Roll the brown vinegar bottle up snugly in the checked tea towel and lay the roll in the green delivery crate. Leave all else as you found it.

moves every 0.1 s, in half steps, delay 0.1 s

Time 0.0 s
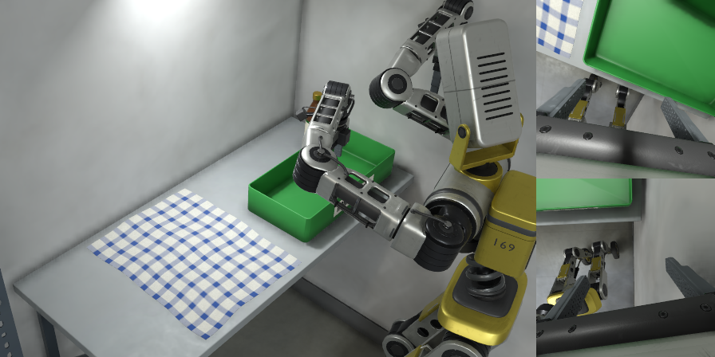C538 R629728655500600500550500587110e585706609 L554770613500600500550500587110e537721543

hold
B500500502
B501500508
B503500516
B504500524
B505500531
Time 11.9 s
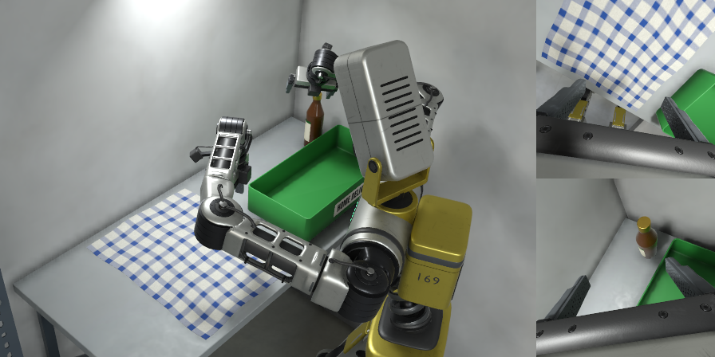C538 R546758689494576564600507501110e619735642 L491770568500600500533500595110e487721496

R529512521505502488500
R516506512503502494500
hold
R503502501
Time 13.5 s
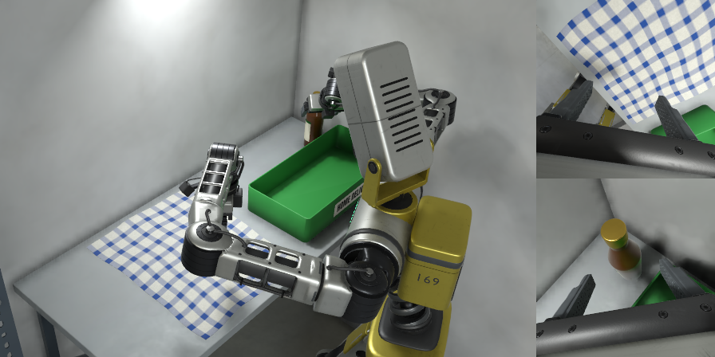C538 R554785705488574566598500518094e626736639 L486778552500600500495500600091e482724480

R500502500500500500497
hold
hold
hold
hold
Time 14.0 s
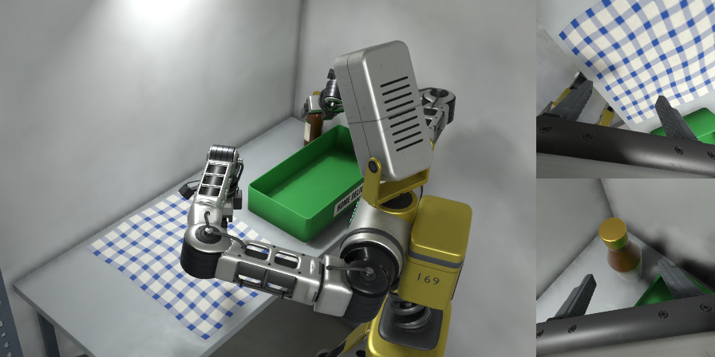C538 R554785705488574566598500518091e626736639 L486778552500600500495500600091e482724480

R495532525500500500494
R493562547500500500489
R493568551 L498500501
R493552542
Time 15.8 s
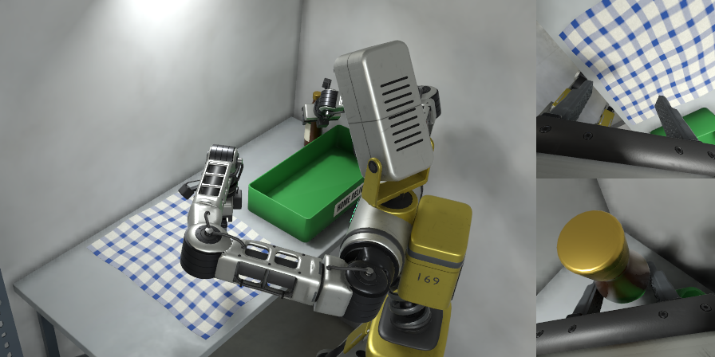C538 R553799716489574566598500518057e617736643 L486778552500600500495500600091e482724480

R502410495 L488520456500470500487
R498384492501500502500e521502489 L487524446502466499500
R496386488e512504493 L486524448502466499493
R489400474496502502500e501500497 L485526451500466500500
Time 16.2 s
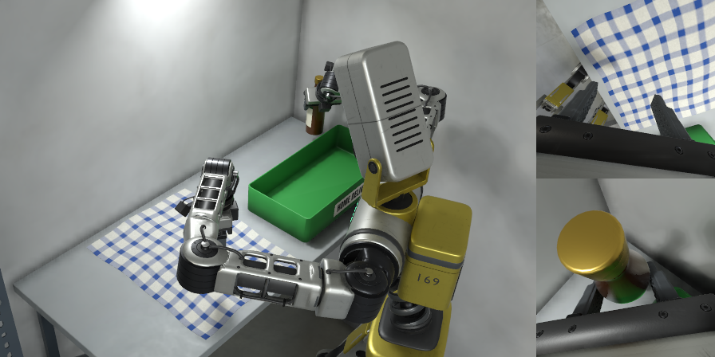C538 R553779714489575565598500518057e621736641 L483783541500600501471500596071e481726469

R480418454491504505500e492496502 L486526448500466500494
R468448431483508507500e483496507 L488526448500466500500
R459476415474514507500e474496511 L486524448500466500493
R452494406471514509500 L484524449500466500500
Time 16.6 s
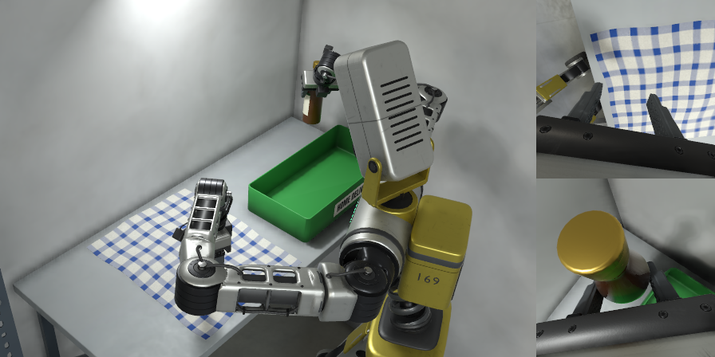C538 R547768700490582556599505511057e618735642 L481788530500600500447500585058e481728458

R449502400471514509500 L486524448500468500494
R448506398471514509500 L489524449500468500500
R448508398471514509500 L488524452498468501500
R448506398469514510500 L491514471499480498500
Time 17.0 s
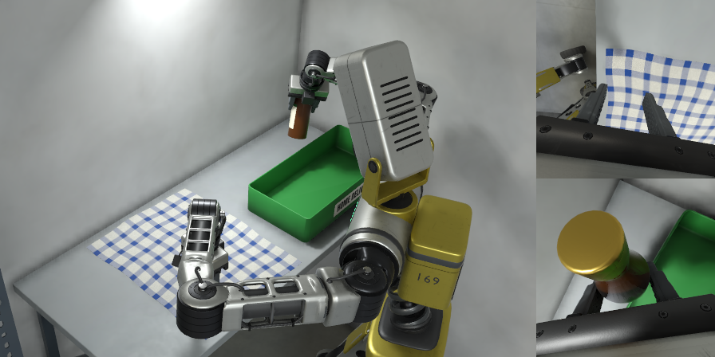C538 R536769679489592537599513498057e611734645 L478794520500600500428500569052e483731448

R450506398469514510500 L497504490500494500500
R450506398471514509500
R448506398471514509500
R447504397471514509500e464490505
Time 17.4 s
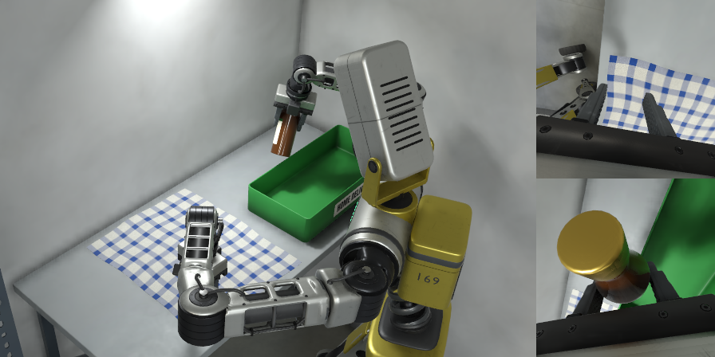C538 R525771657485597517597517485057e603733646 L477794518500600500426500567052e483731447

R448504398471514509500e467488502
R450504398469514510500
R448504398469514510500 L500500500
R448502398471512509500
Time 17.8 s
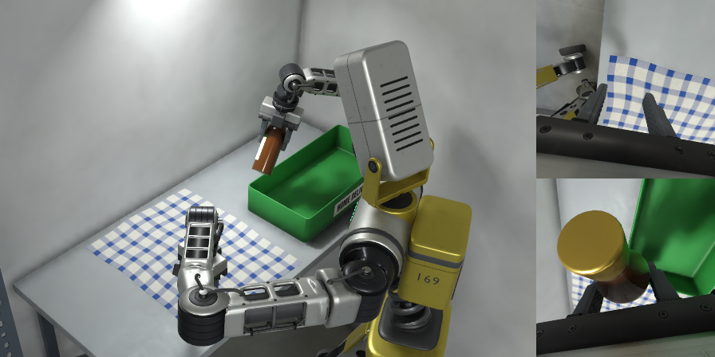C538 R514773635480598497594519470057e595732647 L477794518500600500426500567052e483731447

R449502400471512509500
R449502400469514510500
R449502400469514510500
R449504400470514512500e460502497
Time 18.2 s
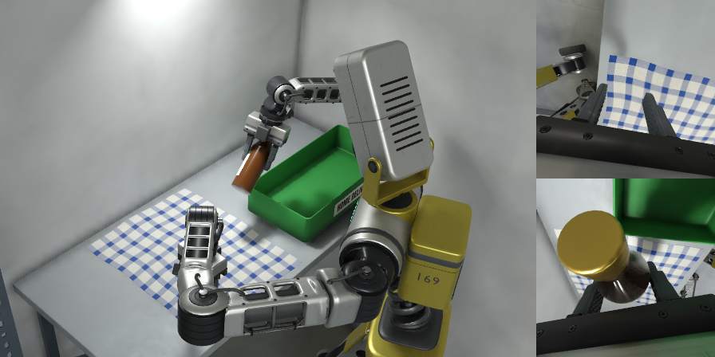C538 R503774613472594478589516457057e586732647 L477794518500600500426500567052e483731447

R449508400470514512500e459500495
R451518404471514509500
R452528410471512509500
R456544417472512511500
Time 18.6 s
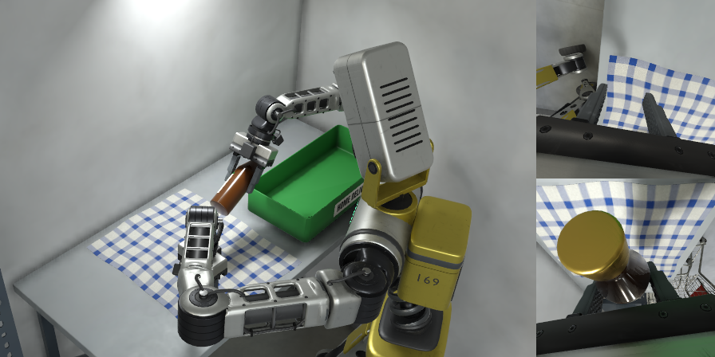C538 R492779592464585462583511445057e576734646 L477794518500600500426500567052e483732447

R459558422473512510500
R461566428475512509500
R462568432475510509500
R462568434475510509500
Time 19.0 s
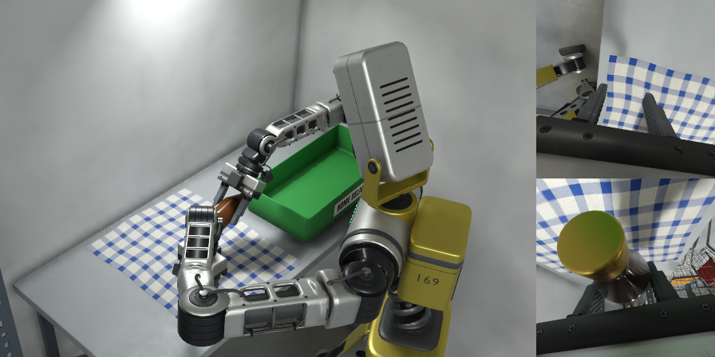C538 R483793576455574450577504437057e567743643 L477794518500600500426500567052e483732447

R467564438477510508500
R479540461
R493512488496502505500
hold
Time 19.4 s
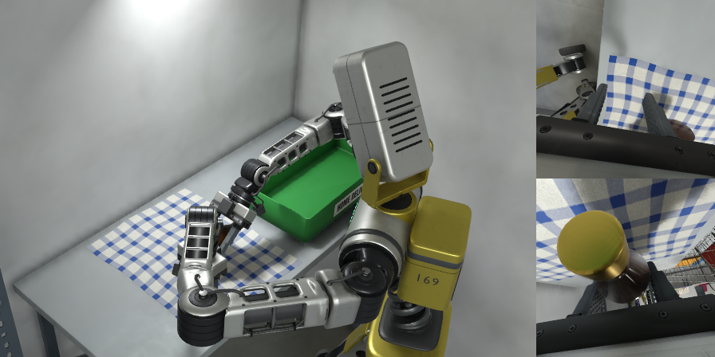C538 R478803567450567445574500433057e562750640 L477794518500600500426500567052e483732447

hold
R498532501
R498564501e492524489
R502566499500498500500e492522489
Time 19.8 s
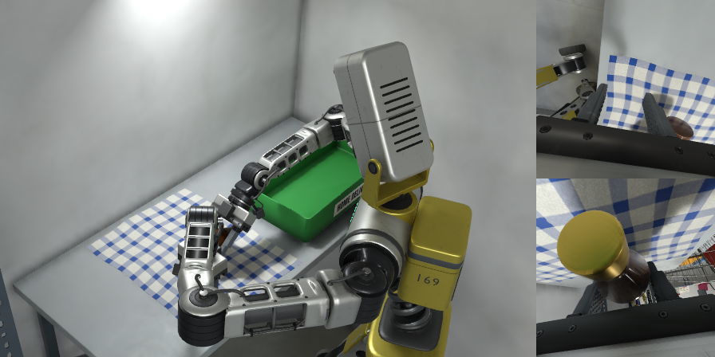C538 R478810567450567445574500433057e561753639 L477794518500600500426500567052e483731447

R500544500500498500519
R502522499500500500500
hold
hold
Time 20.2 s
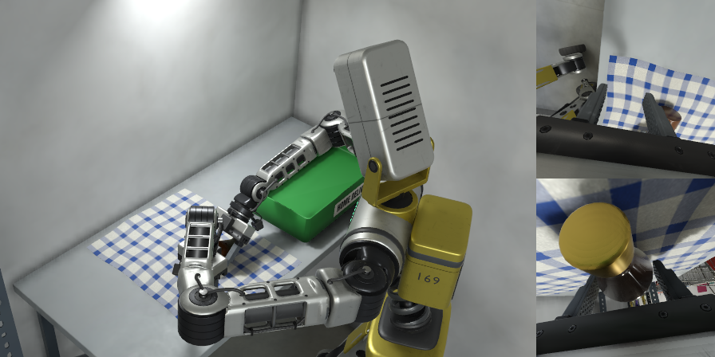C538 R478815567450567445574500433076e561755638 L477794518500600500426500567052e483731447

hold
hold
R512464514512500489500 L502510504
R527430524523500479496 L506520508
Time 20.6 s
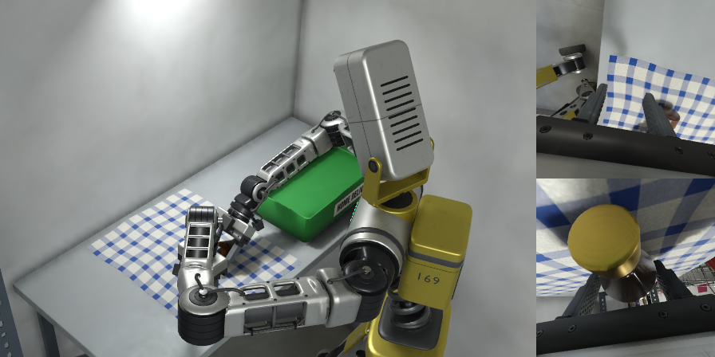C538 R480813568453570447575500433076e561753639 L477795519500600500426500567052e483731447

R539430527528500476500 L509524509
R552452522529500473491 L509524509
R566470517529500473500 L507524510
R576486511527500474491 L507524510
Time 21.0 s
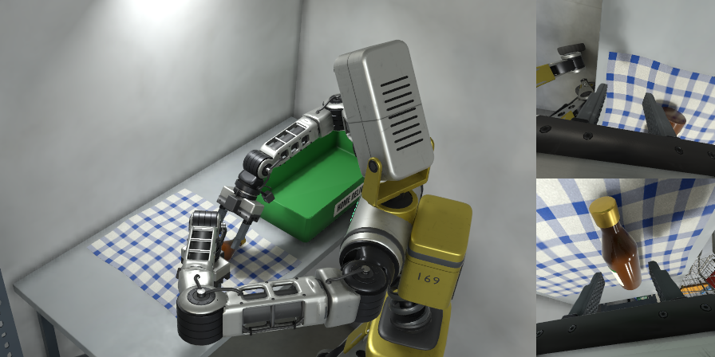C538 R490801573467587463574500433064e561742641 L479800521500600500426500567052e482734450

R580494510528500476500 L507524510500498500500
R582498509528500476497e492468498 L507524510
R584510500527500474500e483476493 L509524509
R584524492527498474500 L507524510
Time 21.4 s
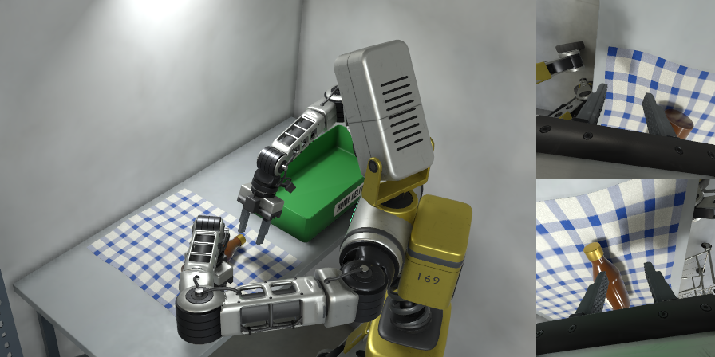C538 R508801574484597483574500433052e560736641 L481806523500600500426500567052e482737452

R583542481529498473500 L507524510
R577552475525500475500 L509524509
R550536483515500485500 L506514506
R518512495506500494500
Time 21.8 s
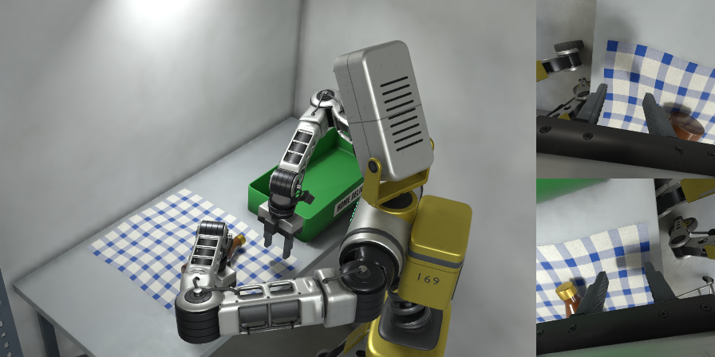C538 R523810570499600499575500434052e551739635 L482810525500600500426500567052e481739454

hold
hold
hold
hold
R496532502 L498532501
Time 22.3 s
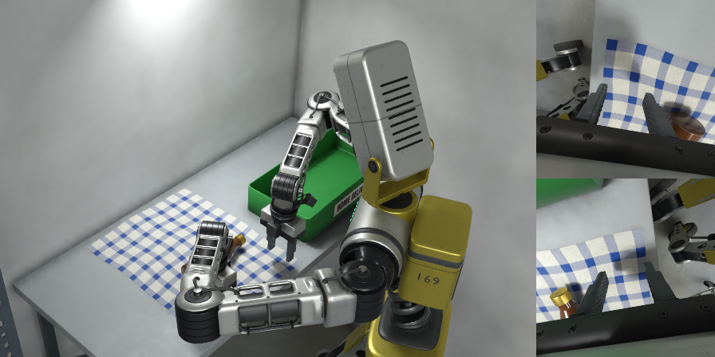C538 R524810570500600500575500433052e550739635 L483810525500600500426500567052e481739454

R495560503 L498560501
R498554501 L500554500
R498528501498500501487 L498530501500500500487
R496512505 L495512503
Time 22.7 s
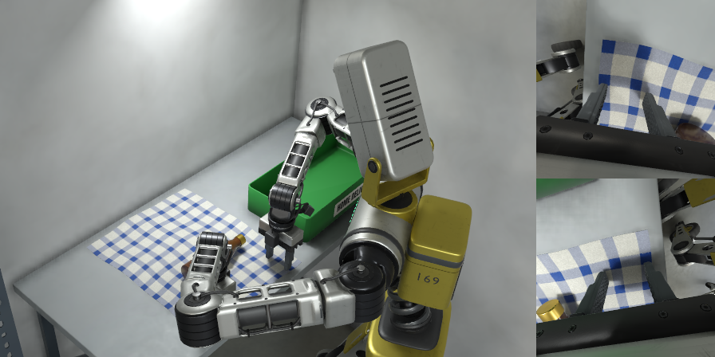C538 R523820571500600500575500434052e550744634 L482820525500600500426500567052e482744456

R491506509500500500490 L490504507500500500490
R489506513502500499490 L488504511500500500490
R487506514500500500490 L488504511500500500490
R487506514500500500490e501492502 L490504510500500500490
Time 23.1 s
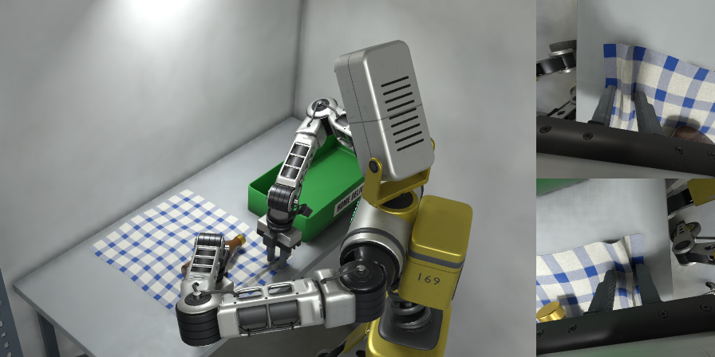C538 R521820572500600500575500434027e551744635 L480820526500600500426500567023e481745458

R489506513502500499490 L488504511500500500490e498498510
R490506510503500501490 L487504509500500500490e498496510
R490506510501500502492 L490504507500500500493e499500507
R493506508500500500495 L496504505500500500495e499498503
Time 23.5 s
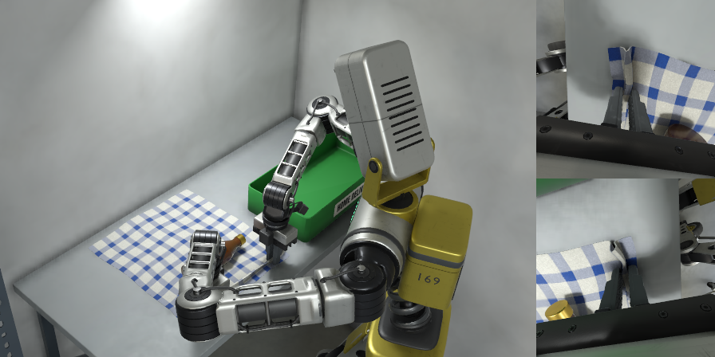C538 R519820574500600500575500434010e551742635 L478820528500600500426500567009e481744460

R498506505500502500495
hold
hold
R493468508502500499500 L491466505
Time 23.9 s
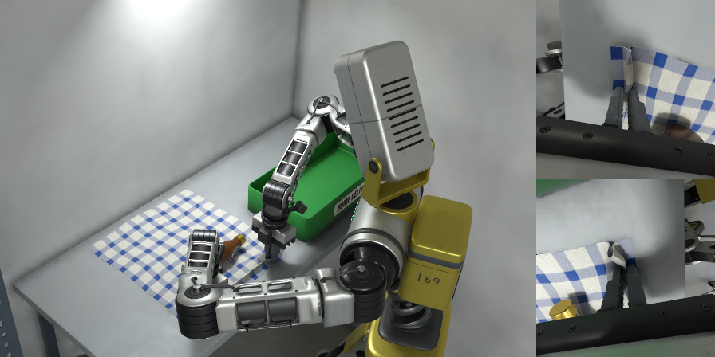C538 R518820575500600499575500433008e551742635 L478820529500600500426500567009e481744460

R485432515 L484430513
R474420523 L472416524
R465430532 L463428533
R453446543 L451446544500500500500
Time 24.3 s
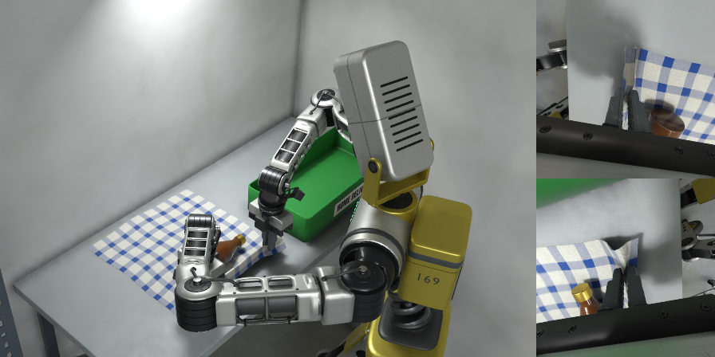C538 R514807578500600500575500433007e554735637 L473806533500600500426500567009e480737463

R445466550 L443466551
R445494550 L443492551
R448514548 L445514550
R455514542 L453518543
